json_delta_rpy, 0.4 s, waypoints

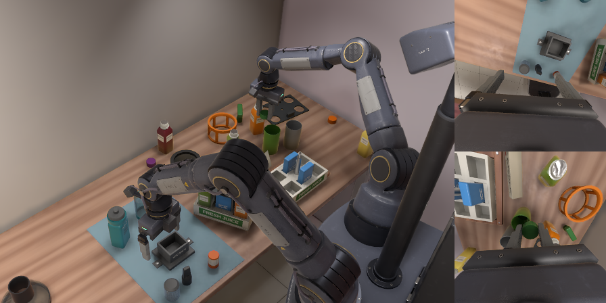R 573 -400 932, 0 0 -100, 100 5 0, 33. L 498 252 961, 0 0 -100, 0 -100 0, 110. Base. Camera -95 878 2092, 39 -61 -68, -82 -57 4

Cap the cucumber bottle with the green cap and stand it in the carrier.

{"right": {"position": {"x": 45.5, "y": 94.4, "z": 4.9}, "rotation": {"roll": -0.1, "pitch": -0.3, "yaw": 17.7}, "grip": 0.26}, "left": {"position": {"x": 0.1, "y": 0.5, "z": -0.2}, "rotation": {"roll": -0.1, "pitch": -0.1, "yaw": 0.0}}}
